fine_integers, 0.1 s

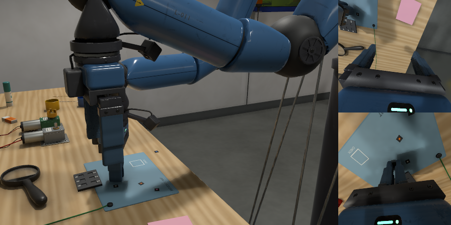R 560 -82 14, 0 0 -100, 45 89 0, 10. L 626 116 182, 0 0 -100, 0 100 0, 94. Camera 724 573 380, -39 -86 -31, -91 41 -1
55963,-8183,1399,7292,30556,0,1035,62620,11551,18243,-2,31407,2,9400

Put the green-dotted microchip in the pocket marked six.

55993,-8172,966,7292,30558,-1,735,62756,11553,18157,-1,31419,1,9400
